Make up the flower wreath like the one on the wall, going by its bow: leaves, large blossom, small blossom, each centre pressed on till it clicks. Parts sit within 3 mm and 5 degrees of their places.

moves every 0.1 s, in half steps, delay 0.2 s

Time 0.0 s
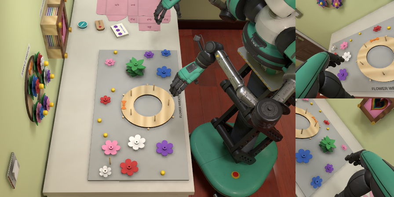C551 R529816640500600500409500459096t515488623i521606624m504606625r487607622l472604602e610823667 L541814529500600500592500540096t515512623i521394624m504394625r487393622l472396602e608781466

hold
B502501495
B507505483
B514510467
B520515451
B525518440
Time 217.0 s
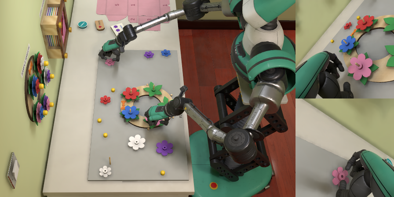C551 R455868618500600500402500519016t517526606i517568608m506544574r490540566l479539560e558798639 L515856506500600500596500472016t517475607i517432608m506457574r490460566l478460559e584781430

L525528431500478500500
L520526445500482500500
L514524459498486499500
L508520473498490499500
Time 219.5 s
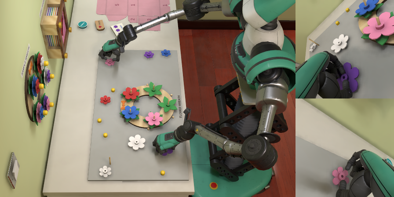C551 R455868618500600500402500519016t517526606i517568608m506544574r490540566l479539560e558798639 L522870486500600500600500495006t517470606i518440608m507457570r490460563l479461557e594781426

L501490503
L501478507500502500500
L502466522500506500500
L504458539500512500500
L505458560498516499500e476496505
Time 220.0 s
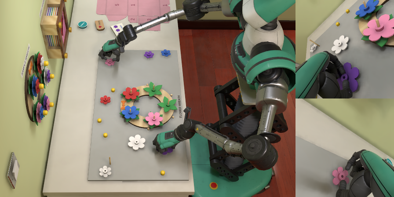C551 R455868618500600500402500519016t517526606i517568608m506544574r490540566l479539560e558798639 L522867487500600500600500494006t517470606i518440608m507457570r490460563l479461557e595780426

L505460581500520500500e463504513
L506466595500522500500e453512519
L508470601500524500500
L510474604500524500500
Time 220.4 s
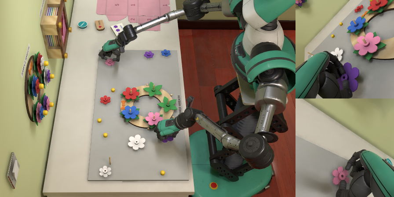C551 R455868618500600500402500519016t517526606i517568608m506544574r490540566l479539560e558798639 L523858501500600500598500481006t517470606i518440608m507457570r490460563l479461557e588781429

L510478604501524498500
L509484606501524498500
L509488603500522500500e433520554
L507496593500520500500e440516554
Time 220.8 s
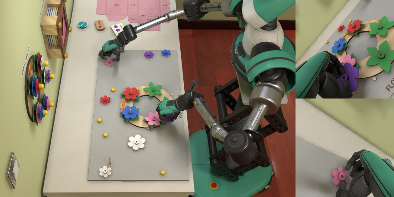C551 R455868618500600500402500519016t517526606i517568608m506544574r490540566l479539560e558798639 L525853524501600500593499464006t517470606i518440608m507457570r490460563l479461557e575786437

L507502577502518501500
L505510556502514501500
L504516534500508500500
L503512515500504500500
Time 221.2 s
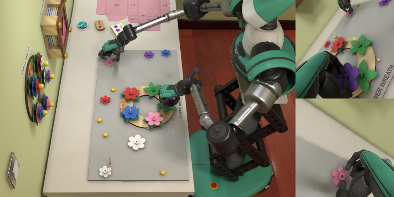C551 R455868618500600500402500519016t517526606i517568608m506544574r490540566l479539560e558798639 L527853542500600500587500451006t517470606i518440608m507457570r490460563l479461557e565790448

hold
hold
hold
L500500500500492500500t500498499i500503499m500500499r500499499l500500499
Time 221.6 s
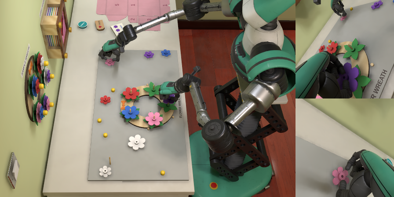C551 R455868618500600500402500519016t517526606i517568608m506544574r490540566l479539560e558798639 L528855545500600500586500448006t517470606i518440608m507457570r490460563l479461557e564791449

L500500500500486500500r500499498
L500502500500488500500t500498499m500499498l500499498
L501504498t500498499r500500498
L500506500
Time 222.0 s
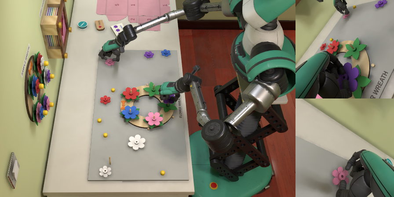C551 R455868618500600500402500519016t517526606i517568608m506544574r490540566l479539560e558798639 L528855545500600500589500454005t517469606i518441608m507457569r490459561l478460556e564793450

L500508500m500500499
L500510500
L501510498
L500506500
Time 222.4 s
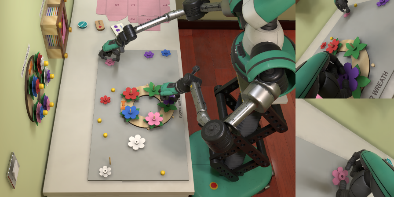C551 R455868618500600500402500519016t517526606i517568608m506544574r490540566l479539560e558798639 L528857545500600500589500455005t517468606i518441608m507456568r490459560l478460555e564793451

hold
L500500500
hold
L500502500
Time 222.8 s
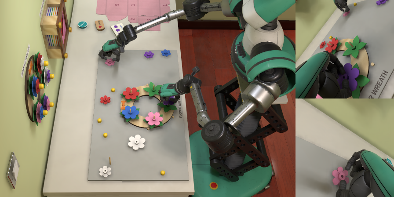C551 R455868618500600500402500519016t517526606i517568608m506544574r490540566l479539560e558798639 L528858545500600500589500455005t517468606i518441608m507456567r490459560l478460555e564794451

L500510500i500502499
L500520500502498501500t500500499m500500501r500500501l501500501
L500526500i500501500m500500502
L500526500502498501500r500500502l501501502
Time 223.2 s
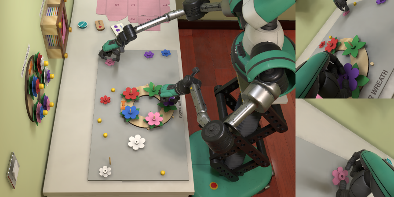C551 R455868618500600500402500519016t517526606i517568608m506544574r490540566l479539560e558798639 L528860545500600500589500455005t517468606i518441608m507456567r490459560l478460555e565795451

L500520500502498501500m500500502e501506503
L497512501502498501500m500500502r500500502e498502503
L497506501l500500501
hold
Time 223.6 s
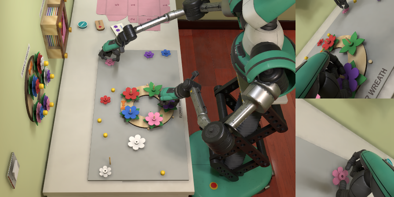C551 R455868618500600500402500519016t517526606i517568608m506544574r490540566l479539560e558798639 L527864545500600501590501457006t517469606i518440608m507456570r490459562l479460556e565797451

Lm500500501
hold
Lt500500501
Lt500500501i500501500
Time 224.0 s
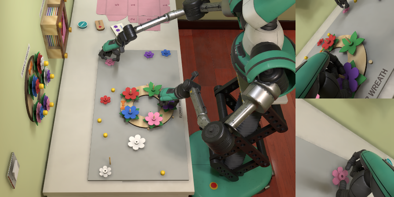C551 R455868618500600500402500519016t517526606i517568608m506544574r490540566l479539560e558798639 L527865545499600502590501457006t517469606i518440608m507456571r490459563l479460557e565797451

L500502500t500501500i500499500m500500499
Lt500502500
L500498500t500503500i500498500
L500482500t500503500i500497500
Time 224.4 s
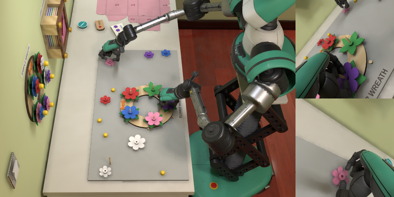C551 R455868618500600500402500519016t517526606i517568608m506544574r490540566l479539560e558798639 L527865545499600502590501457007t517470606i518439608m507456571r490459563l479460557e565797452

L498462499t500506501i499492500m500500501
L497442498t500503500m500500502r500500502l500500501
L491434491498498499500m500500503l500500502
L475460463498494499500e505466475
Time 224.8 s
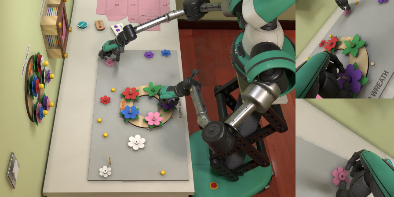C551 R455868618500600500402500519016t517526606i517568608m506544574r490540566l479539560e558798639 L527858545499600502590501457016t517476607i517433608m507456571r490459564l479460557e564794450

L457490434498492499500r500501501
L447510418498490499500m500500501l500501501
L444516416500488500500
L445518419500486500500
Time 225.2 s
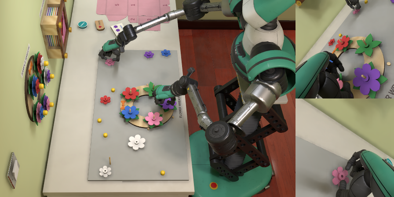C551 R455868618500600500402500519016t517526606i517568608m506544574r490540566l479539560e558798639 L519853533500600500592500462017t517475607i517431608m507456573r490460565l479461559e568788444

L446518420500486500500
L446520420500488500500
L446522420500488500500e513486485
Re498494503 L447522418499486502500
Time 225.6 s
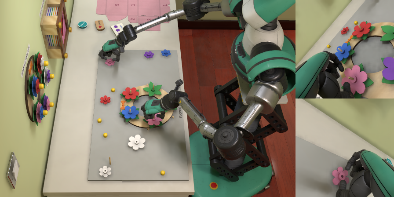C551 R455868618500600500402500519016t517526606i517568608m506544574r490540566l479539560e558798639 L507858516500600501596500471016t517475607i517431608m507456574r490460566l478461560e573786438

L450522422499488502500
L456522432500490500500
L462520442500490500500
L471518458500492500500
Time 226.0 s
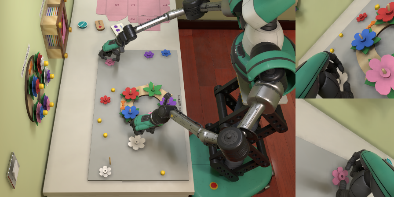C551 R455868618500600500402500519016t517526606i517568608m506544574r490540566l479539560e557797640 L496863500500600500598500479016t517475607i517431608m507456574r490460566l478461560e575785437

L481514473499494502500
L492508486
hold
hold
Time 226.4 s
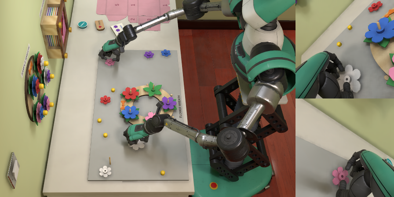C551 R455868618500600500402500519016t517526606i517568608m506544574r490540566l479539560e557797640 L491866493500600500599500484016t517475607i517431608m507456574r490460566l478461560e575785437

hold
L500500500
L500502500t500497500i500503500
L500512500t500495500i500506500
L500524500i501506500
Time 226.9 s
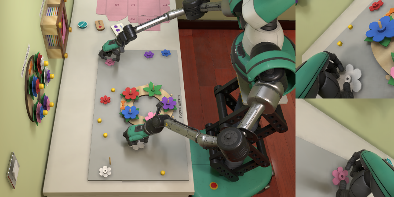C551 R455868618500600500402500519016t517526606i517568608m506544574r490540566l479539560e557797640 L491866493500600500599500484016t517475607i517432608m507456574r490460566l478461560e575786437

L500522500i501506500
L500510500i501506500
L500502500t500498500i500506500
Lt500503500i500505500
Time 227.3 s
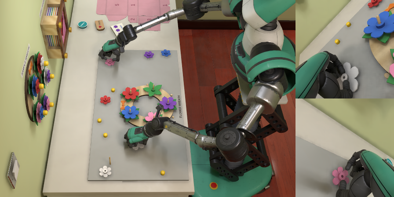C551 R455868618500600500402500519016t517526606i517568608m506544574r490540566l479539560e557797640 L491870493500600500599500484008t517470607i518439608m507456574r490460566l478461560e574787438

Lt500500499i500501499m500500499l500499499
Lm500500498r500499498l501499498
Lm500500497
Lr500499498l500500498
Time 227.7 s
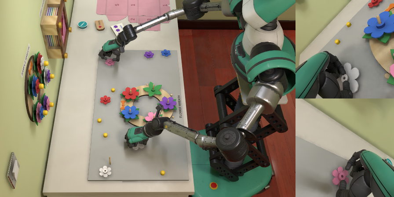C551 R455868618500600500402500519016t517526606i517568608m506544574r490540566l479539560e557797640 L491870493500600500599500484007t517471606i518441608m507456573r490460565l478461559e574787438

Lr500500498
hold
Lm500500499
hold
Ll501500499
hold
L502490501
L503478504
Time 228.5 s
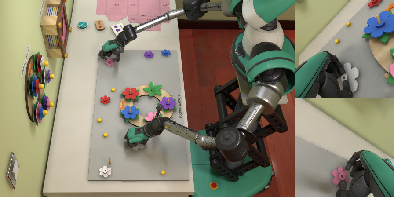C551 R455868618500600500402500519016t517526606i517568608m506544574r490540566l479539560e557797640 L491870493500600500599500484007t517471606i518441608m507456570r491459562l479461556e574787438

L503464515500504500500t500499500i500502500
L507454532501508498500
L512452552500510500500i500502499e486482504
L517456572500510500500t501498500
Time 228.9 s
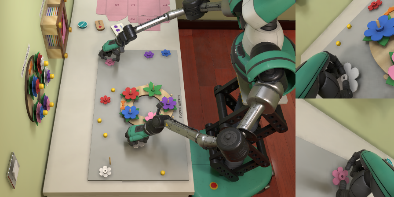C551 R455868618500600500402500519016t517526606i517568608m506544574r490540566l479539560e557797640 L491865496500600500598500482007t517470606i518441608m507456570r491459562l479461556e574785437

L520464587498512499500
L522470595498514499500
L523474598500514500500
L525480599503514499500
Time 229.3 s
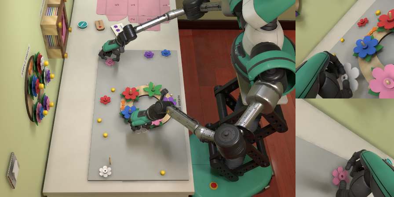C551 R455868618500600500402500519016t517526606i517568608m506544574r490540566l479539560e557797640 L496856511500600500596500474006t518469607i518441608m507456570r491459562l479461556e569784441

L525484599501514498500e460506542
L525488599500512500500e458506550
L524490601500512500500e459510553
L527496600500514500500e461514558
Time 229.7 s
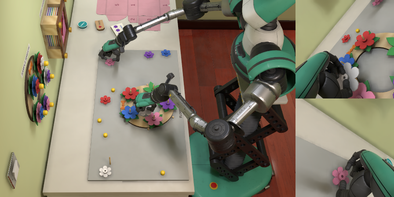C551 R455868618500600500402500519016t517526606i517568608m506544574r490540566l479539560e557797640 L501852532500600500593500464006t518469607i518441608m507456570r491459562l479461556e561786450

L525498599500514500500e463514562
L523500598502514501500e468514565
L522506588502512501500e475514561
L519510573500510500500
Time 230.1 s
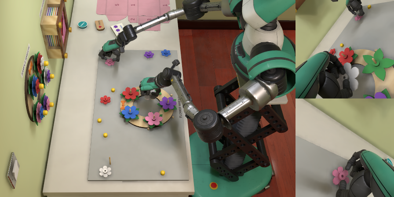C551 R455868618500600500402500519016t517526606i517568608m506544574r490540566l479539560e557797640 L507851554500600500589500455005t518469607i518441608m507456570r491459562l479461556e553789463

L513514551500506500500t499500499
L509516533500504500500
L506512515
L501504503502502501500
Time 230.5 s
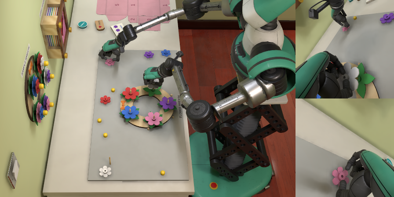C551 R455868618500600500402500519016t517526606i517568608m506544574r490540566l479539560e557797640 L510854568500600500586499450006t518469607i518441608m507456570r491459562l479461556e550792473

hold
hold
L500500500500490500500t500499499i501503499
L498502499500480500500t500498499m500500499r499499499
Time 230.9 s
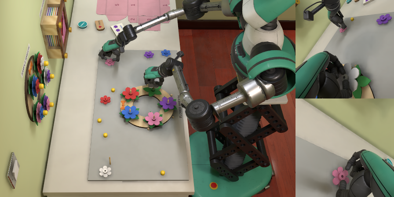C551 R455868618500600500402500519016t517526606i517568608m506544574r490540566l479539560e557797640 L511855569500600500586500448006t517470606i518441608m507456570r491459562l479461556e551792473

L498504499m500500498r499499498l500499499
L500504500500494500500i500503499
L500506500l500499499
L500508500m500500499l500500499
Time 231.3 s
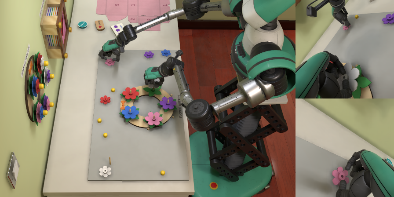C551 R455868618500600500402500519016t517526606i517568608m506544574r490540566l479539560e557797640 L510855569500600500590500456005t517469606i519441608m507456569r490459561l479460556e551794475

L500510500r500500499
L501510498
L501506498
hold
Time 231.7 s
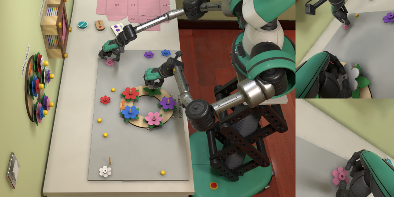C551 R455868618500600500402500519016t517526606i517568608m506544574r490540566l479539560e557797640 L510857569500600500590500457005t517469606i518441608m507456568r490459560l478460554e551795475

L500500500
hold
L500500500
L500510500499502502500
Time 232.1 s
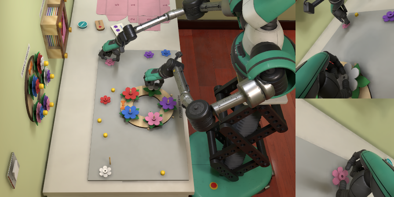C551 R455868618500600500402500519016t517526606i517568608m506544574r490540566l479539560e557797640 L510858569500600500590500457005t517469606i518441608m507456568r490459560l478460554e551795475

L502520501t500500499i501502499m500500501r500500501l501500501
L502526501500502500500m499500502r500500502
L501526498l501501502
L499520497m500500502r500500502e502502501
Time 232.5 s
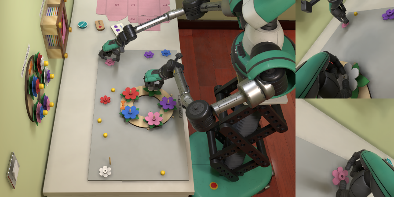C551 R455868618500600500402500519016t517526606i517568608m506544574r490540566l479539560e557797640 L510861569500600500590500456005t517469606i519441608m507456568r490459560l479460555e552797476

L498512499t500500501i500501500m500500502
Ll500500501
Lr500500501
L500500500500502500500m500500501
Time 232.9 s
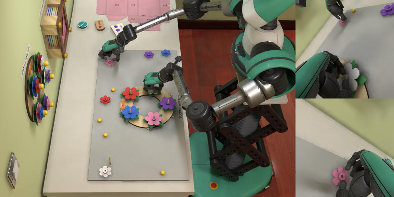C551 R455868618500600500402500519016t517526606i517568608m506544574r490540566l479539560e557797640 L510865568500600500590500456005t517469606i519441608m506456570r490459562l479461556e552797476

L500502500l500500501
hold
hold
L500500500500496500500r500500501
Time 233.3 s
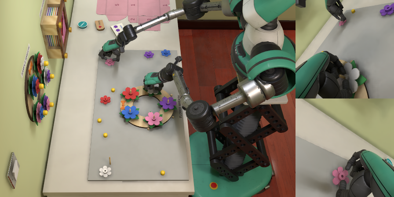C551 R455868618500600500402500519016t517526606i517568608m506544574r490540566l479539560e557797640 L510864568500600500589500455005t517469606i519441608m506457572r490459563l478461558e552797476

L500498500500494500500
L500498500500492500500
L500498500500494500500
L500502500
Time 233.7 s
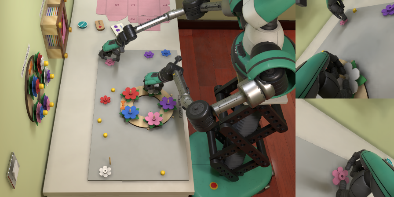C551 R455868618500600500402500519016t517526606i517568608m506544574r490540566l479539560e557797640 L510864568500600500591500458005t517469607i519441609m506457572r490459564l478461558e552798476

L498504499
hold
hold
R497512501t500505500i500495500
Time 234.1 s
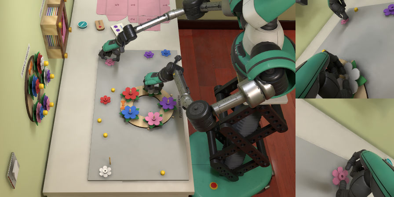C551 R455868618500600500402500519016t517526606i517568608m506544574r490540566l479539560e557797640 L510864568500600500591500459006t517469607i519441609m506457572r490459564l478461558e552798477

R496524500 L498504499i500501500
R498522499i500495500 Lt500501500i500499500
R498510499i501495500 L498500499t500502500i500498500
Rt500501500i501495500 L498482499t500503500i500497500
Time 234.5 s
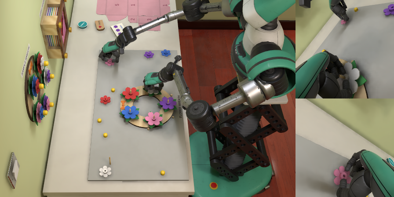C551 R455871618500600500402500519009t517530606i518564608m506544574r490540566l479539560e557798638 L510865568500600500591500459006t517470607i519441608m506456572r490459564l478461558e552798477

R500502500i500497500 L498460499t500504500i500496500
Rt500498499i500500499m500500499r500500499l500500499 L497440494500498500500t500506501i499492500m500500501r500500501l500500501
R502502501t500499499m500500498r500500498l500500498 L492434482t500503500i499493499m500500502e492466477
Rm500500497 L478450449500494500500t500501500e499466456
